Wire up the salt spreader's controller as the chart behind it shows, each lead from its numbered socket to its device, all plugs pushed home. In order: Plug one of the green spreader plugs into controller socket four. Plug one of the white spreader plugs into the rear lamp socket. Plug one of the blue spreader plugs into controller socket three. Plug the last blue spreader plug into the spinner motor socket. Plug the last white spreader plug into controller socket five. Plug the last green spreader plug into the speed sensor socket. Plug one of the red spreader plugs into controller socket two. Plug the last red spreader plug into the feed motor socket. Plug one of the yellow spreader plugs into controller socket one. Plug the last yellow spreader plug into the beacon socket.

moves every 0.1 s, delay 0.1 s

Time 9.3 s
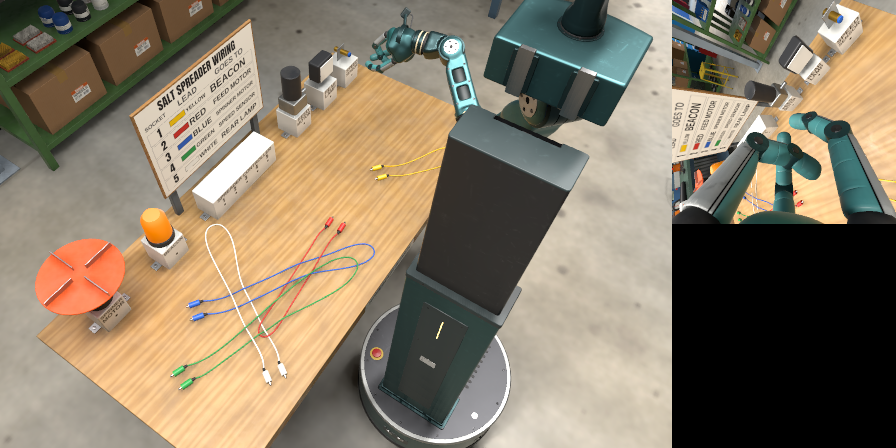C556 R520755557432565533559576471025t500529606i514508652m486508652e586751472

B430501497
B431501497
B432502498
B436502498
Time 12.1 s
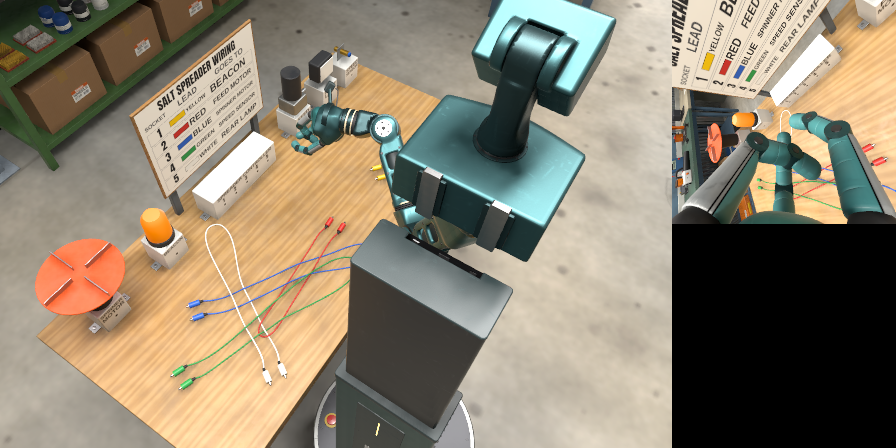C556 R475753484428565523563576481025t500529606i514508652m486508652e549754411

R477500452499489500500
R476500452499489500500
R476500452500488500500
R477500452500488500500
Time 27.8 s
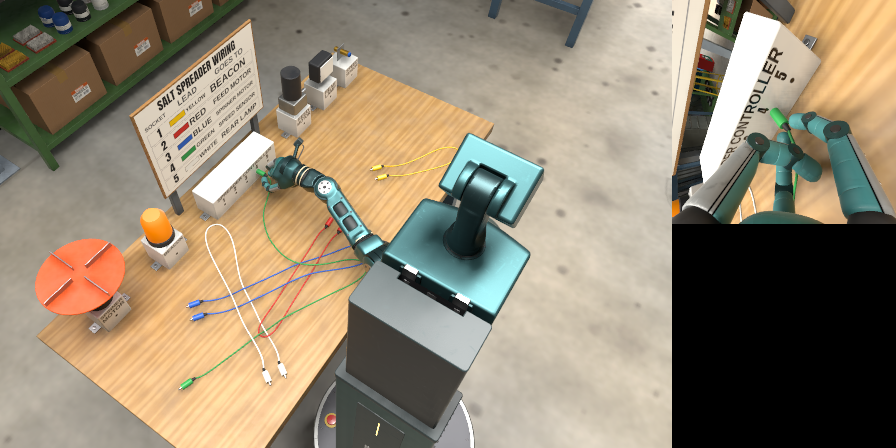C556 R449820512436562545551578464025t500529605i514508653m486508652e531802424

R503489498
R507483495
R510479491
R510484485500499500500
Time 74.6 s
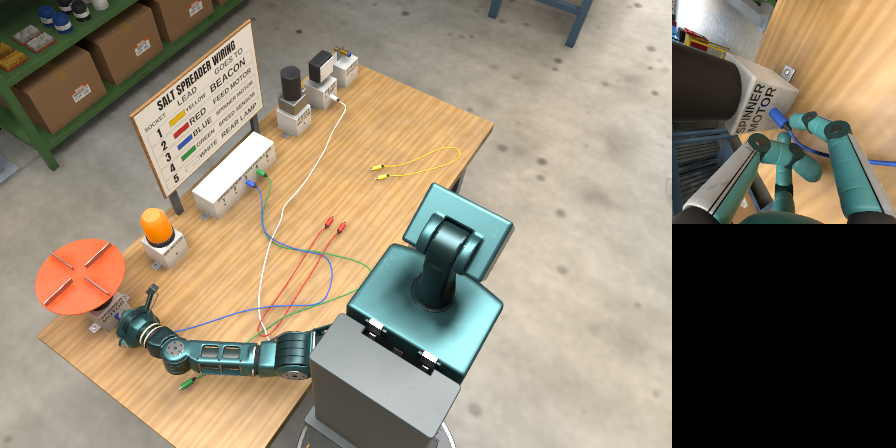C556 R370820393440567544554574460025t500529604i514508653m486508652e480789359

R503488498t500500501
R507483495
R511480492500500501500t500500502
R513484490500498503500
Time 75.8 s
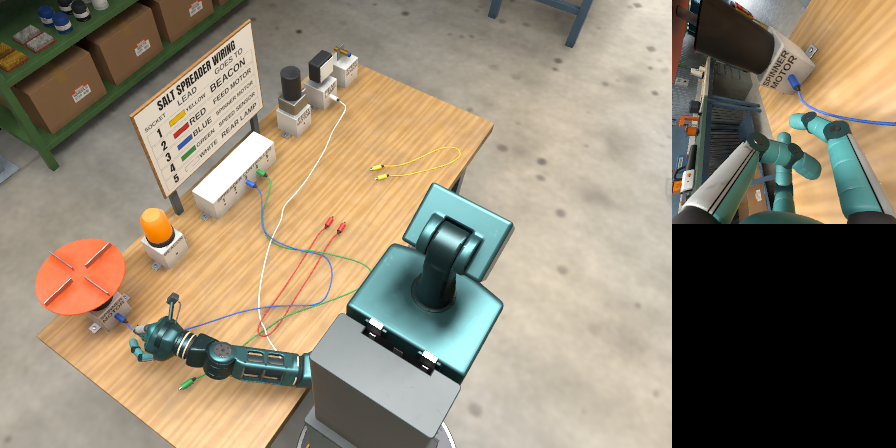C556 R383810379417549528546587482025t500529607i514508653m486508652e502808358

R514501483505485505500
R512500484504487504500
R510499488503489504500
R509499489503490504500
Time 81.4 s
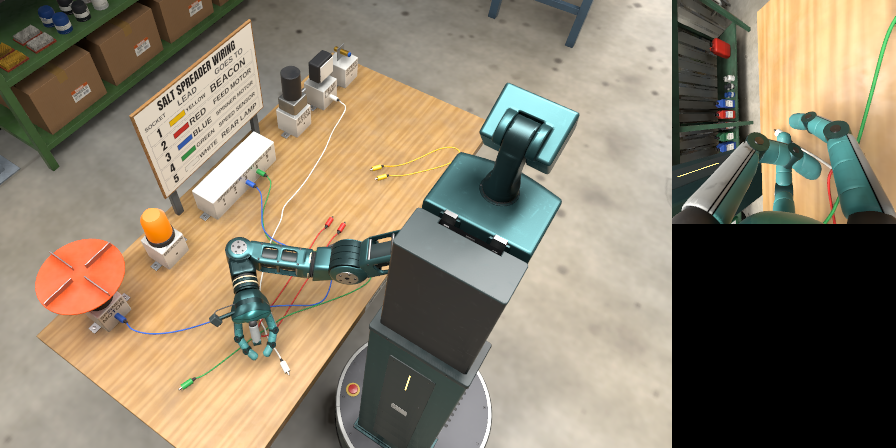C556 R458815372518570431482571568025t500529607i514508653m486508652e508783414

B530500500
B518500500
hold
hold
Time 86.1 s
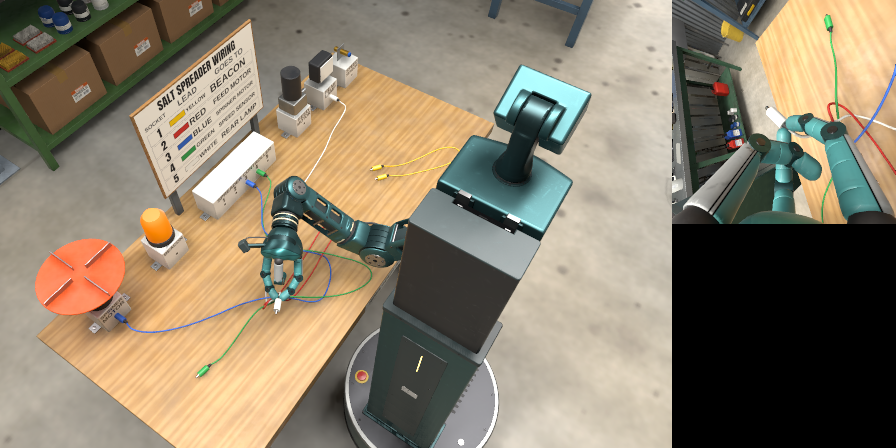C556 R468787397490571430510571570017t500529606i510506651m492504651e529796435

R503489540500519500500
R503493540500518500500
R502497540500518500500
R502500539500518500500
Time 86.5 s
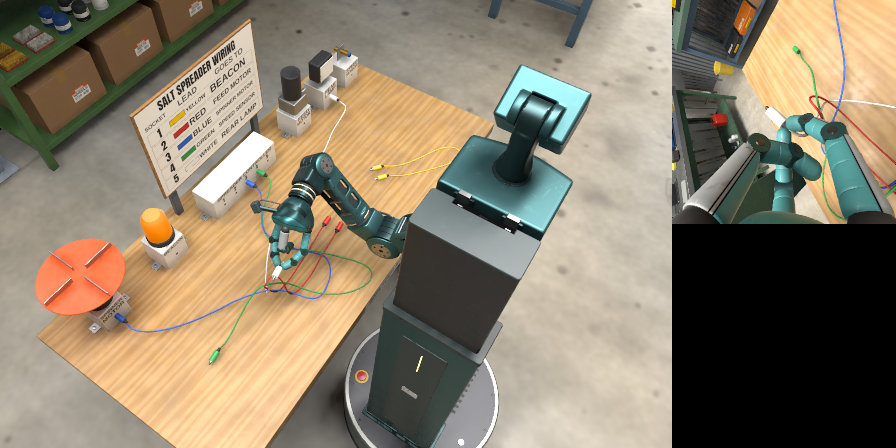C556 R469781415471571436529571564017t500530606i510506651m492504651e535798443

R502502539500519500500
R502504539500519500500
R502506538500519500500
R502509539500519500500
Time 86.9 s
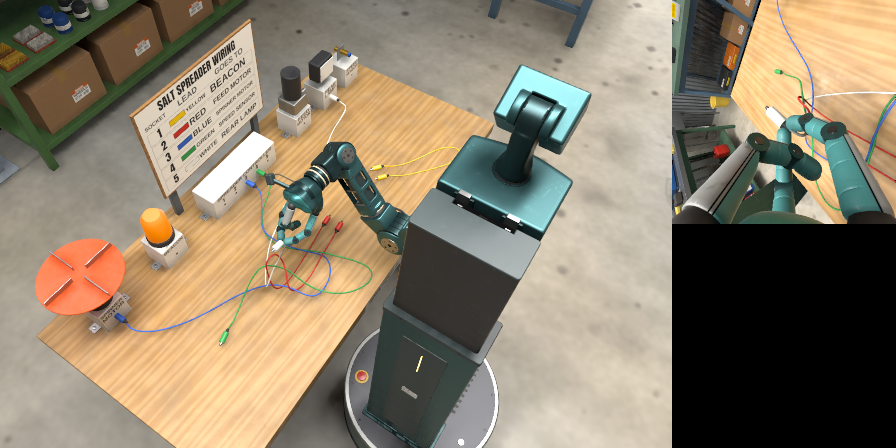C556 R469782434452570447547571552017t500529606i510506651m492504651e544803448

R502510539500518500500
R502511538500518500500
R501512538501519500500
R501514538501519499500
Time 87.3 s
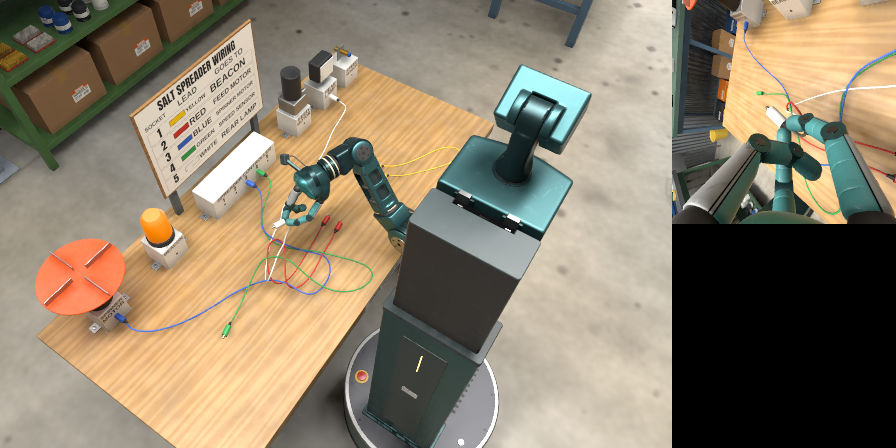C556 R470786449441570460558571539017t500530606i510506652m493504651e550805449

R501515538500519500500
R501515538500519500500
R501516537501519500500
R500517537501519500500
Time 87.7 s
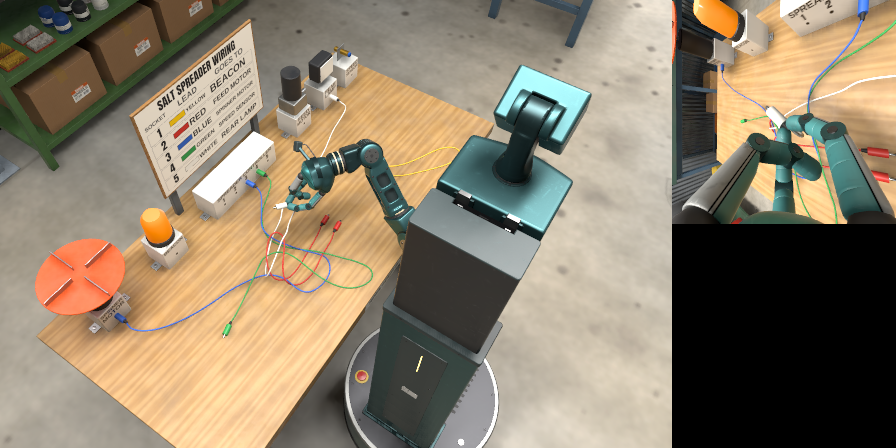C556 R470793467432570478567571521017t500530606i510506652m493504650e556808448

R499518537500519500500
R499518536500519500500
R499519536500519500500
R498519536501519500500
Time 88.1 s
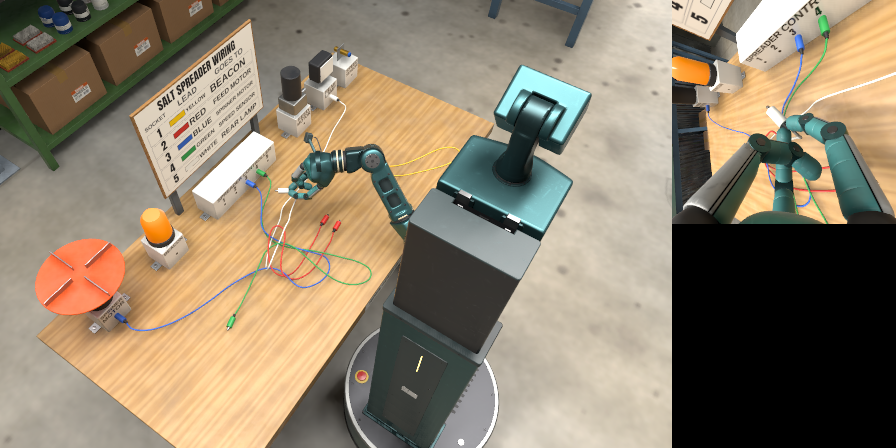C556 R470800483429571497571571501017t500529606i511506652m493504650e560811446

R497520535501519500500
R496520534501519500500
R495520533500519500500
R493520532500519500500
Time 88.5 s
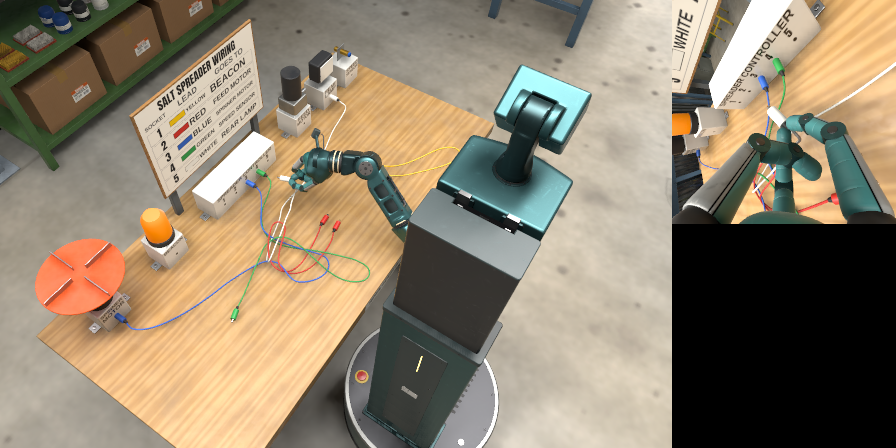C556 R469809499431571517568571482017t500530606i511506652m493504650e561812444

R491519529501518500500
R490517525501516500500
R490514519500512500500
R490510512500507500500
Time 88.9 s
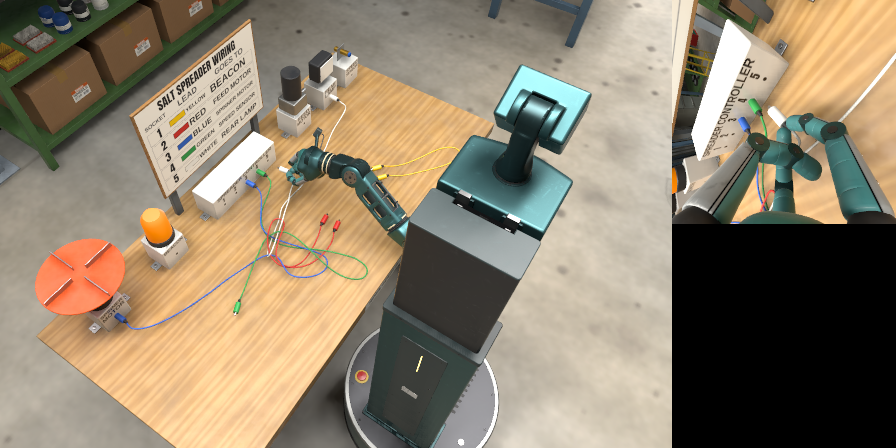C556 R466817513438571534562571465017t500530606i511506652m493504650e558811444

R494505506
hold
hold
hold
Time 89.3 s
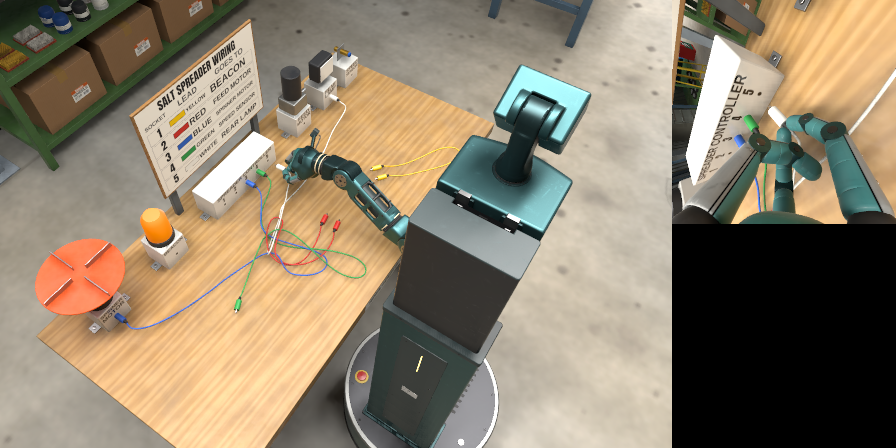C556 R464820516441571538559571461017t500530606i511506652m493504650e556810445

R495501504501502501500
R489502508502504503500
R488501508
R491501505
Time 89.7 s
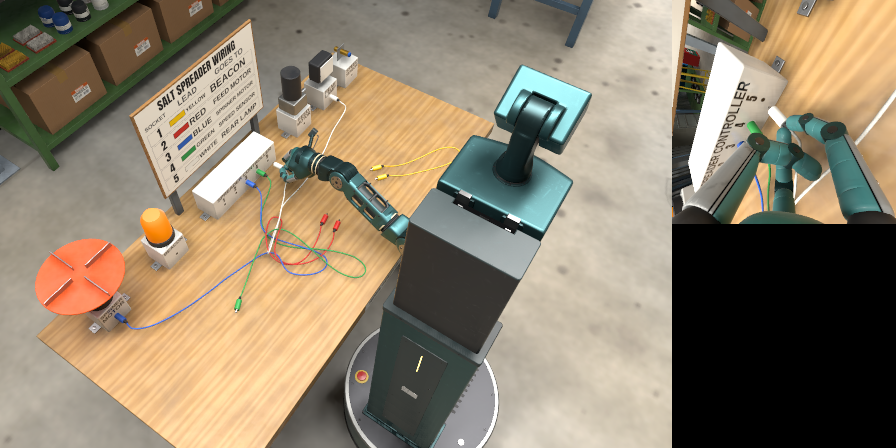C556 R460821519440569541556573460017t500530606i511506652m493504650e553808446

R494499504
R496499503
R496500503
R496500503
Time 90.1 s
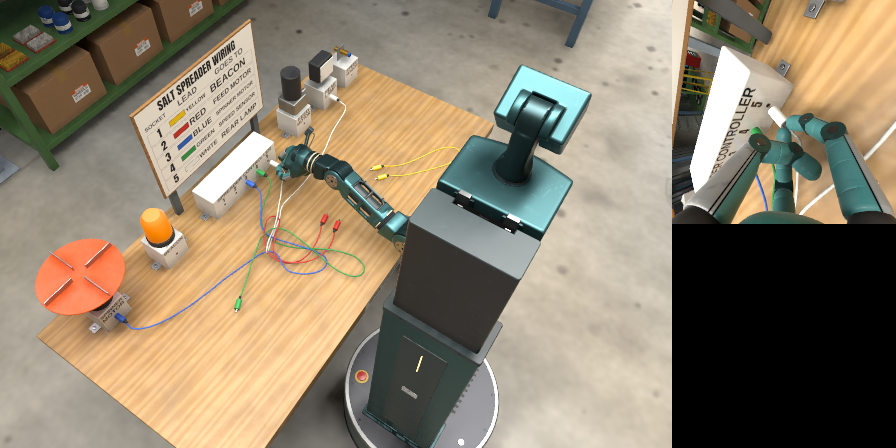C556 R458820520440569541556573460017t500530606i511506652m493504650e551807447

R495499503
R494499504
R493499505
R492498506
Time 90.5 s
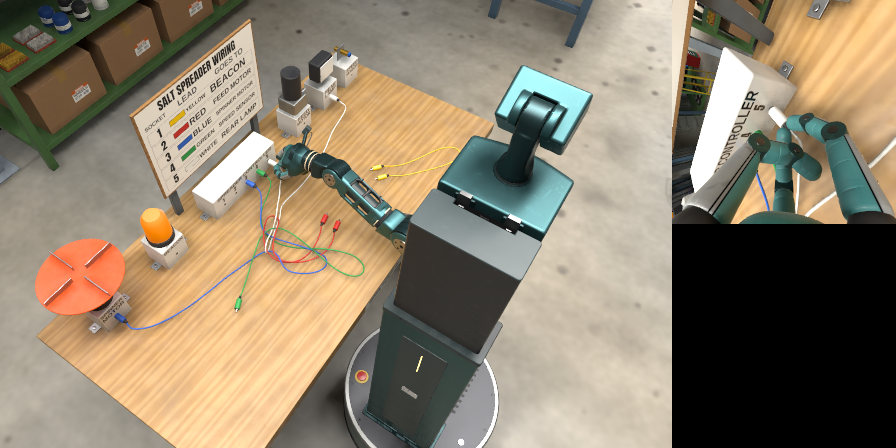C556 R456820521440569541556572460017t500530606i511506652m493504650e550806448

R491498507
R491498507t500500501
R493500506
hold
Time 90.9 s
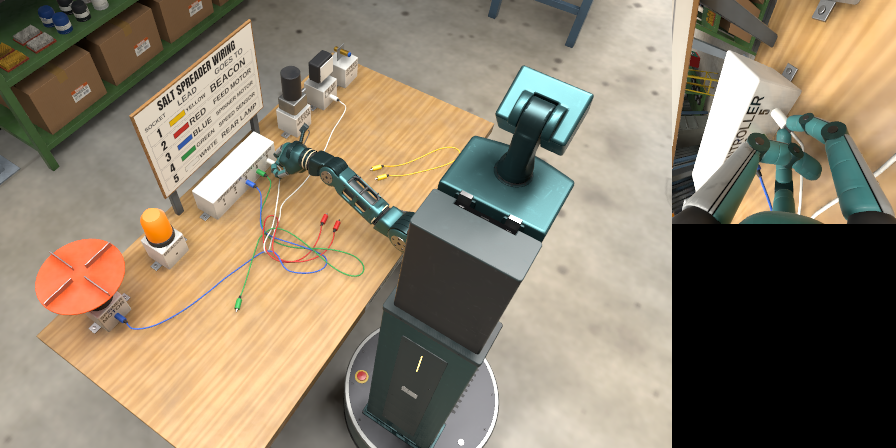C556 R455820522441569541557572460018t500530606i511506651m492505650e548804450

R498499502t500499497
R501499500
R502500500
R503500499
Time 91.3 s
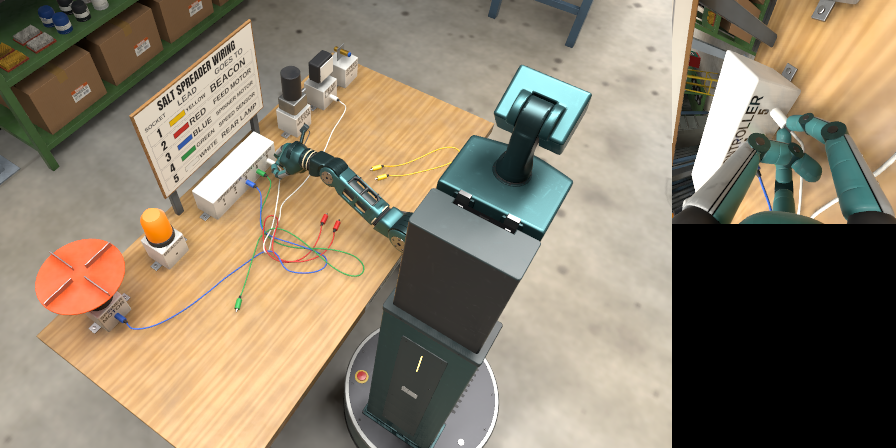C556 R455820522440569541556573460017t500529604i511506652m492505651e549805449

hold
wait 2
Rt500501502i506503500m492504499
Rt500501503i508504499
Rt500501502
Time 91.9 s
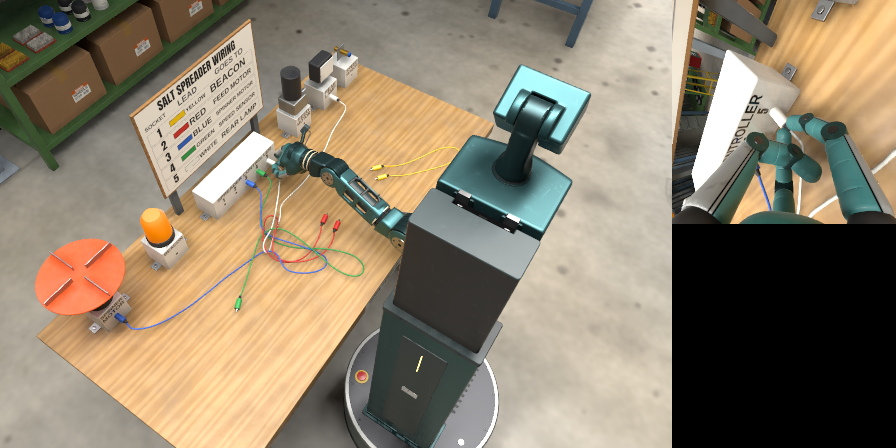C556 R455820522440568541556573460018t500529604i511507652m492505650e549805449

Rt500500498i503502500m494503501
Ri499499501m499501502
Rt500499498i497498501m501499502
Ri497498501m502499502
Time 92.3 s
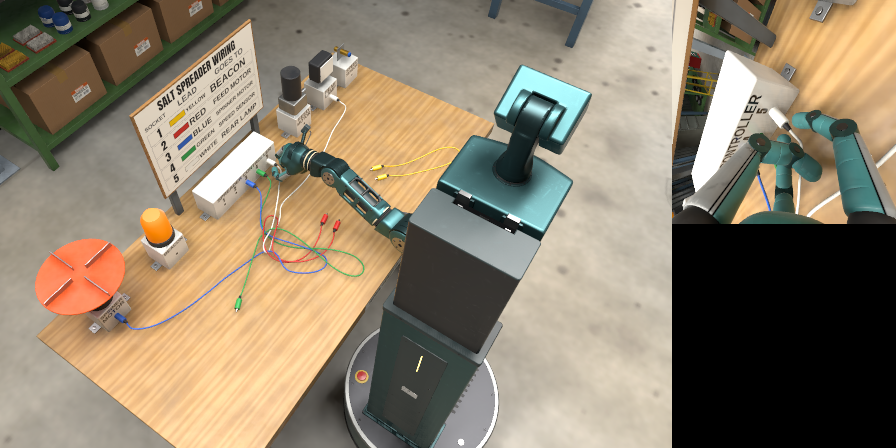C556 R456820522440569542556573460029t500529604i517510651m484509650e550805449

Rt500500501m502499501
hold
Rt500500501
Rt500500502
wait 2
R501495499
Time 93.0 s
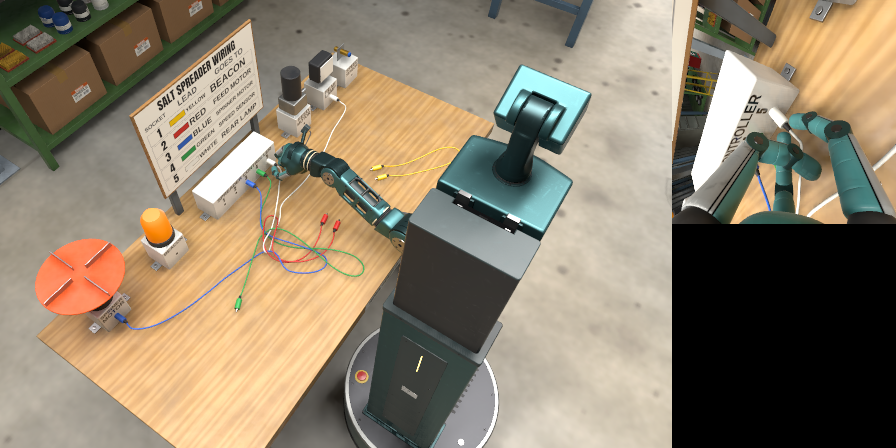C556 R456820522440569541556573460025t500529606i514508652m486508652e550805449

R503489498
R507482495
R511479492
R510483484501498500500
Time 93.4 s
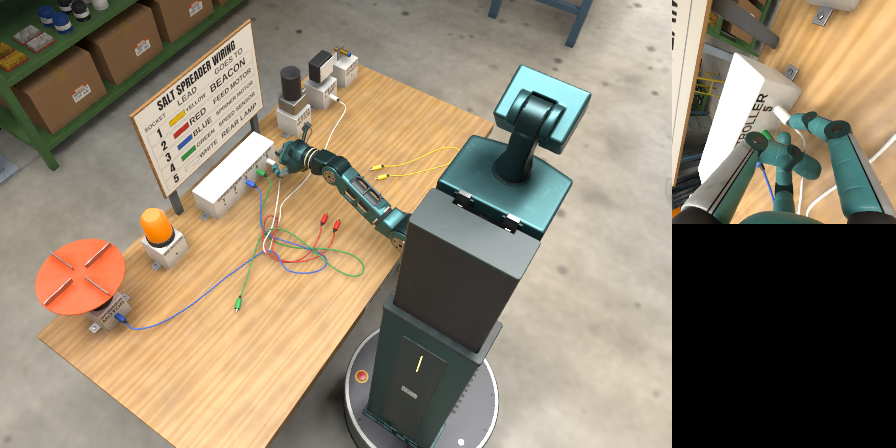C556 R457816521440569542556573460025t500529606i514508652m486508652e550806448

R507490476502495500500
R501494465503489498500
R496496456503483495500
R493497450504478493500
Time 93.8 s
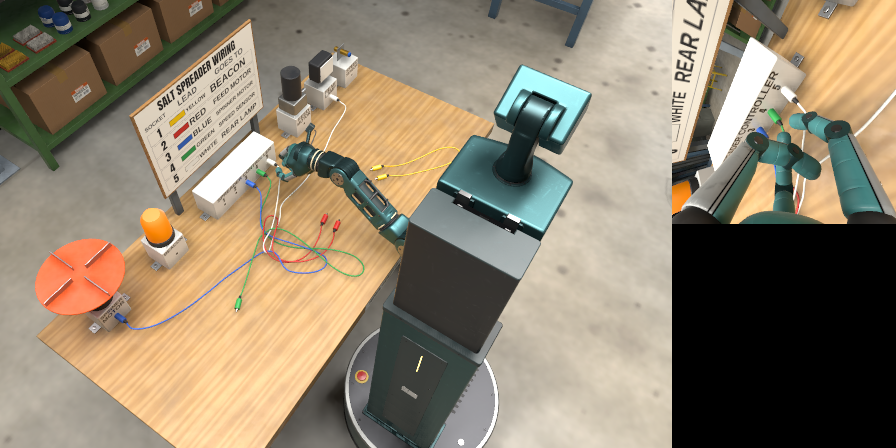C556 R460810511438568538560573467025t500529606i514508652m486508652e554809444

R491497448504476493500
R489498447505474493500
R489499449506473494500
R488500450506472495500
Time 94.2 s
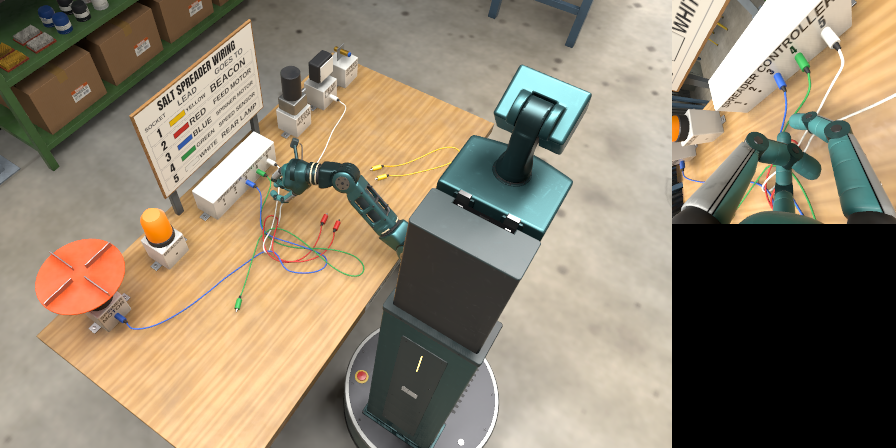C556 R455809485435573519574567500025t500529606i514508652m486508652e553810441

R488500453506473496500
R488501454506472498500
R489501456505472499500
R489501457504472499500
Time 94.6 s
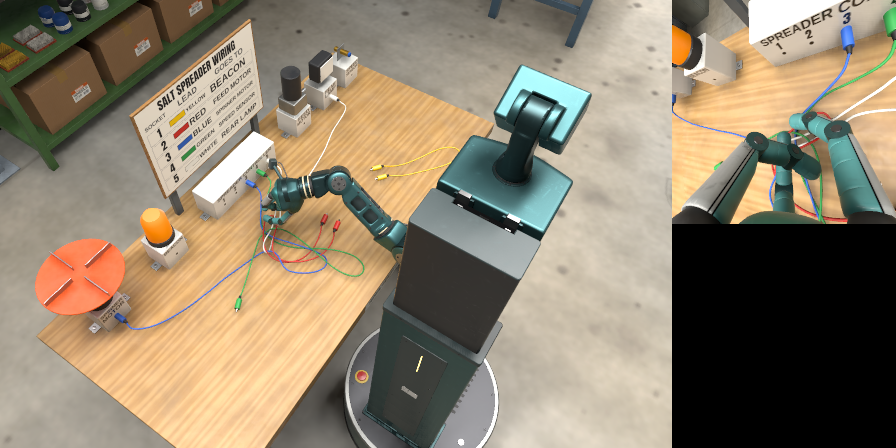C556 R450810464434575500570561536025t500529606i514508652m486508652e549808440

R488502459504472500500
R488503459502472500500
R488503460500472500500
R488504461497473500500
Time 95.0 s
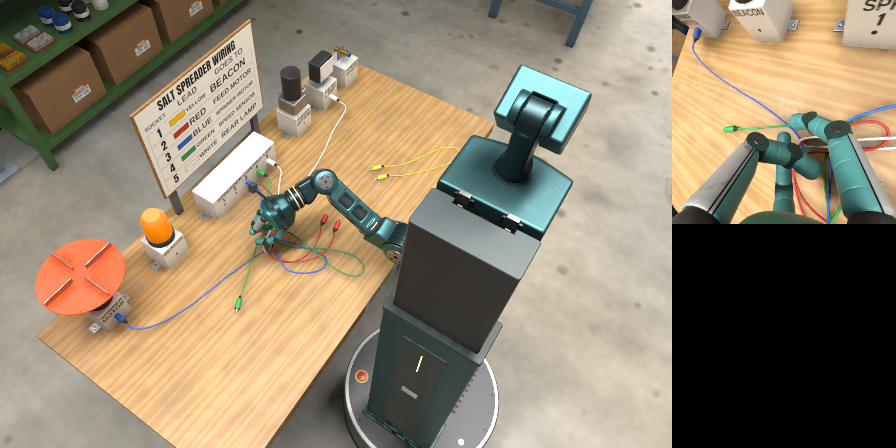C556 R445811446439576477549559564025t500529606i514508652m486508652e541803442

R489505464495474500500
R490506467492476498500
R491506473489480495500
R493506481489485492500
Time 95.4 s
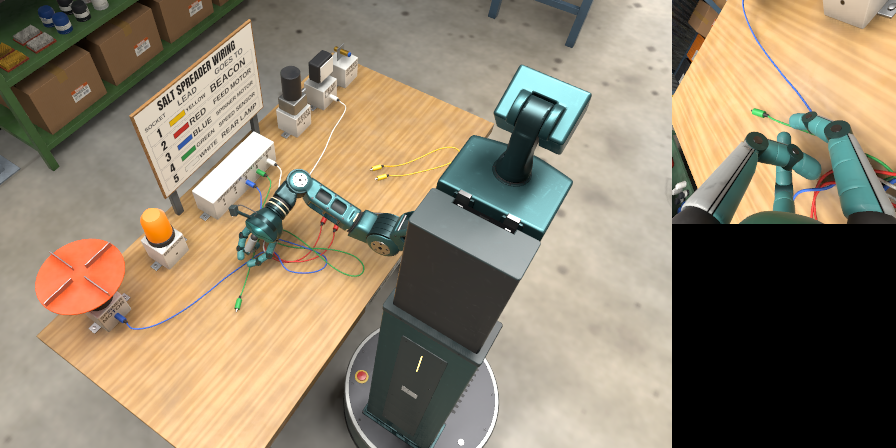C556 R441813431452574453526563573025t500529606i514508652m486508652e532796444

R495505488490491490500
R497504493493496490500
R498503496496498491500
R500502498498499495500
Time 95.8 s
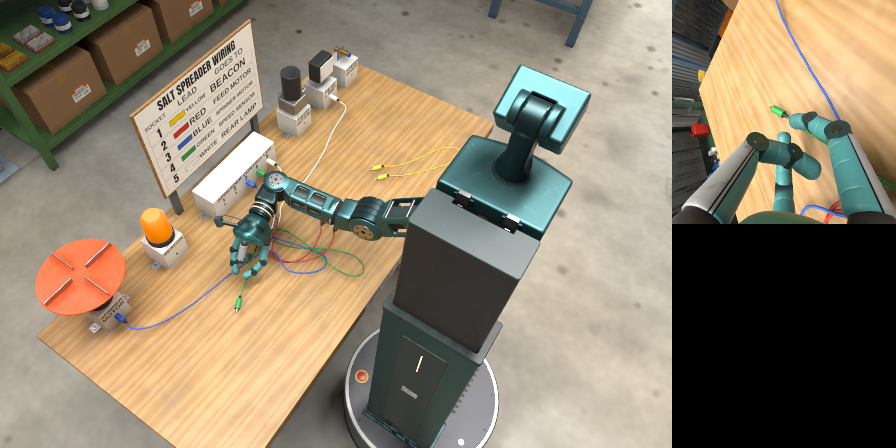C556 R439815425469571436524570567025t500529606i514508652m486508652e521783447

hold
hold
R500500500
R500501499
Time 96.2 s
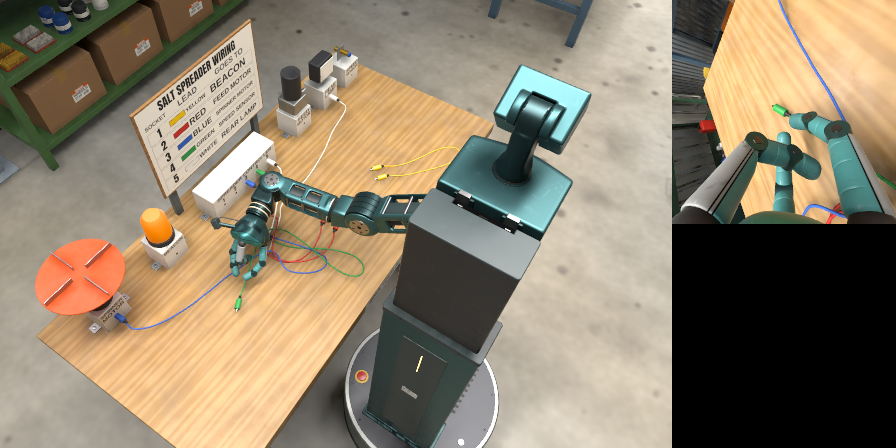C556 R439815424473571435527571566025t500529606i514508652m486508652e519780447

R499505492
R498511485
R497518481500500499500
R497522482
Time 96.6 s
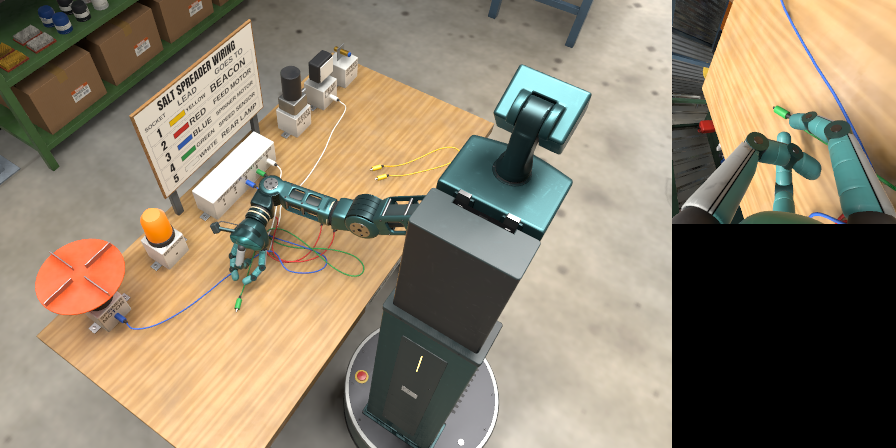C556 R439817421473571435527571566025t500529606i514508652m486508652e519781445

R498520487
R499516493
R499511497
R500509499
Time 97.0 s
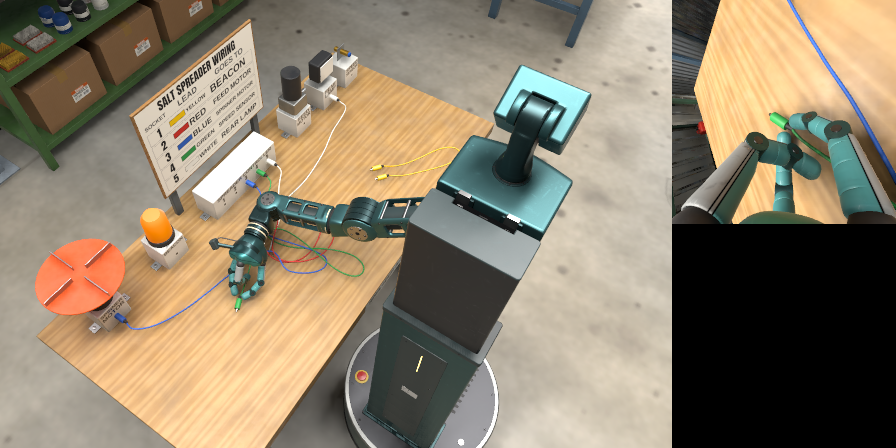C556 R438827415474571435527570566025t500529606i514508652m486508652e517778443

R500505500
Ri501501501m499501501
Ri502501502m498501502
Ri503502503m497502503
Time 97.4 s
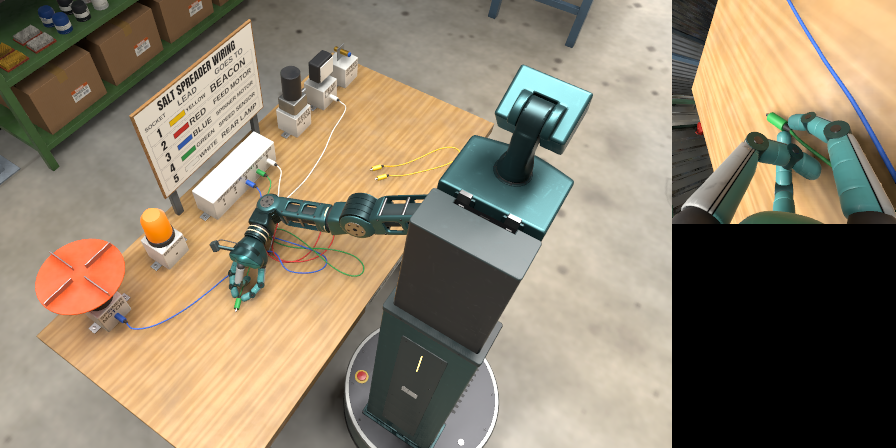C556 R437827415473571435527571565023t500529606i513507652m487507652e516776443

Ri504502504m496502504
Rt500500499i490494497m510494497
Ri485491491m515491491
Ri487493491m513492491
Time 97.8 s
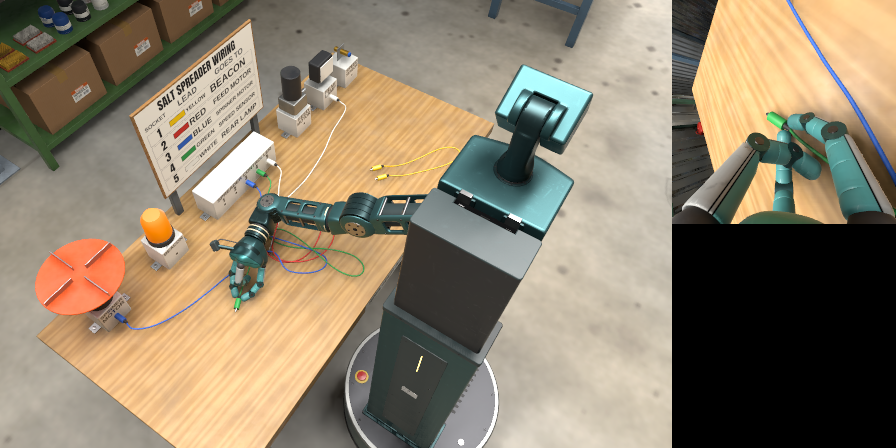C556 R437827415473571435527571566020t500529606i511506653m489506653e516776443

R500503499500500500500t500500501i490495494m510495494
Ri491496495m509496495
Ri491496496
Rt500500498i491496496m508496496
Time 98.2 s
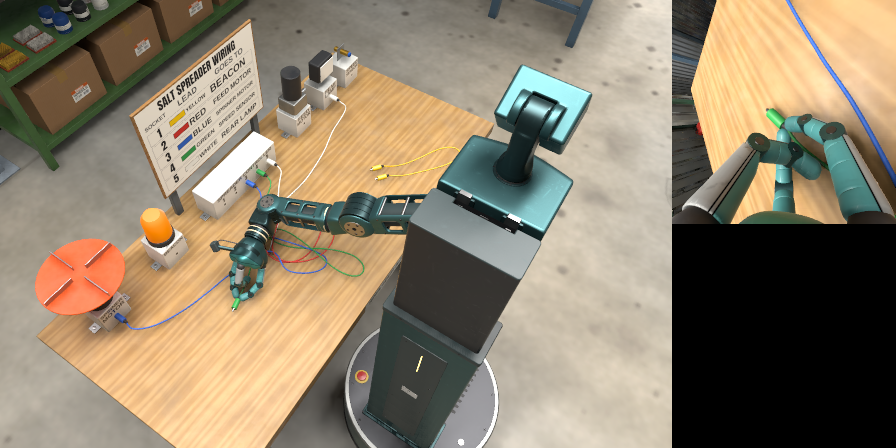C556 R437828415473571435527571565017t500529607i509505651m491505651e515776443

hold
hold
hold
R500497499
R500490497
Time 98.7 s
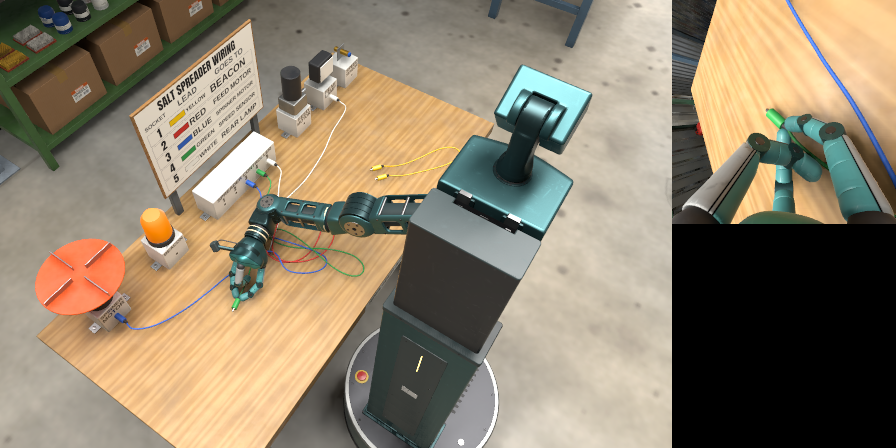C556 R437828415473571435527571565017t500529604i509505651m491505651e515776443

R497480491t500500501
R495473484t500500502
R492467478
R490463476499499501500
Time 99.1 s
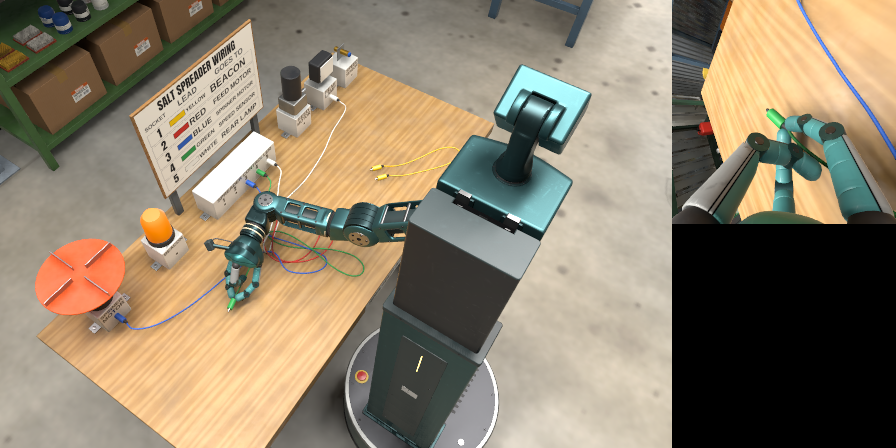C556 R436818410473571435527570566017t500529606i509505652m491505651e518782440

R489459475499499502500t500500498
R490456475499499502500t500500497
R491454477498498502500
R492453480498498503500
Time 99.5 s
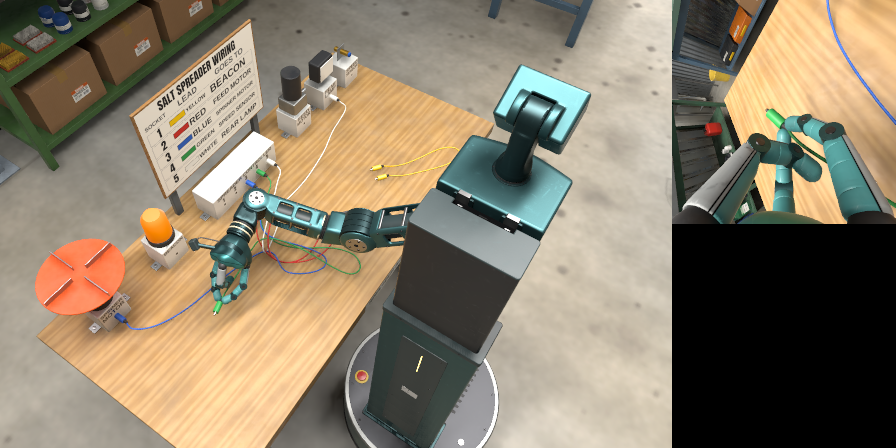C556 R431801400473570434524572565017t500529604i509505652m491505651e516780435

R493451484498498503500
R496450489498498503500
R499449496498499504500
R503450503499501504500
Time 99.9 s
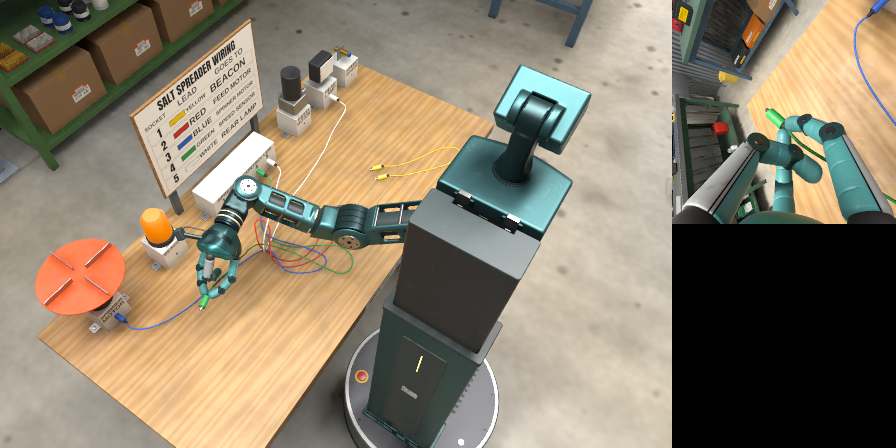C556 R428779394472567431519574564017t500529603i509505652m491505652e511773433

R508454514499507503500
R513458523498513503500
R518467531499516503500
R520475535499517502500
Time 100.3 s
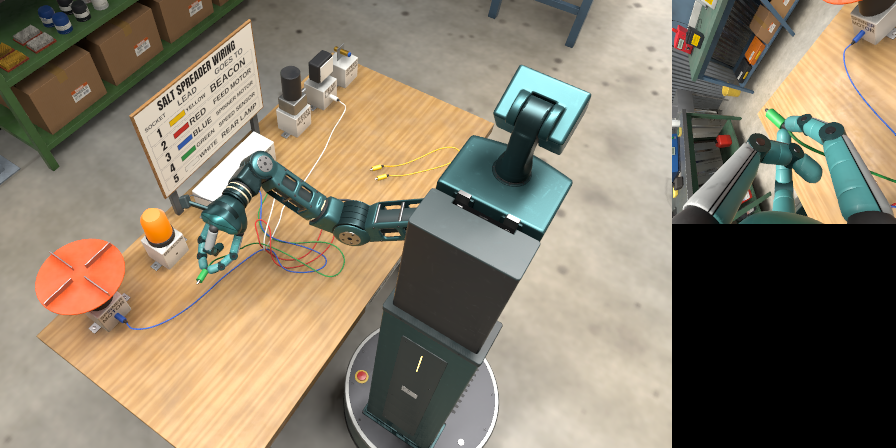C556 R433758403457564436525576560017t500529603i509505652m491505652e513775437

R521482539499518502500
R522487540500519501500
R522492542500519500500
R523495543500518500500
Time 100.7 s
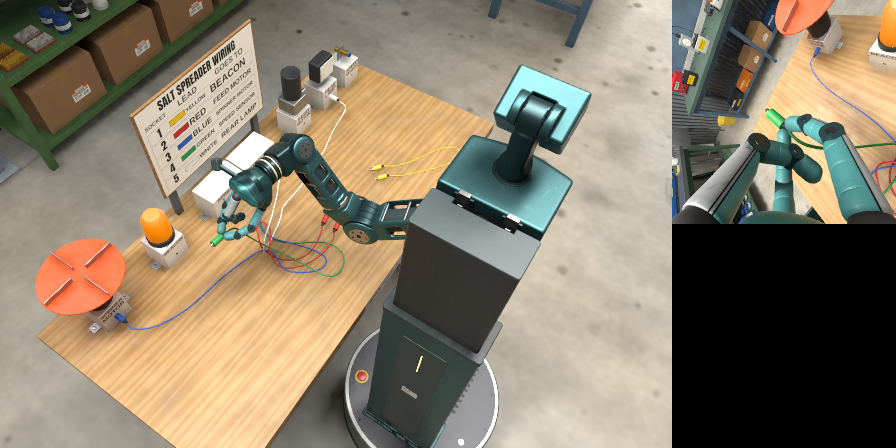C556 R442752421440563450540577550017t500529603i509505652m491505652e520783444

R523498544500518499500
R523501545500518499500
R523503545500518499500
R524505545500518498500
